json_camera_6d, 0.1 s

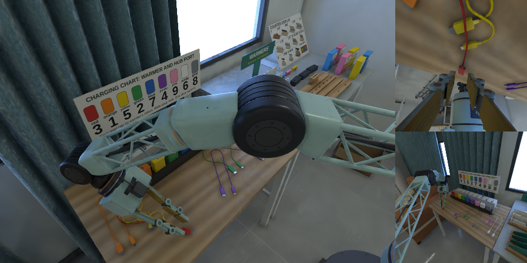R -60 291 718, 70 62 35, 29 -70 65, 30. Camera 744, -2 -75 -66
{"arm": {"position": [-0.060, 0.291, 0.718], "rotation": [-0.648, 0.355, 0.674, 0.290, -0.703, 0.649], "gripper": 0.030}}

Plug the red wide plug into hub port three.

{"arm": {"position": [-0.054, 0.304, 0.728], "rotation": [-0.650, 0.334, 0.683, 0.296, -0.716, 0.632], "gripper": 0.030}}
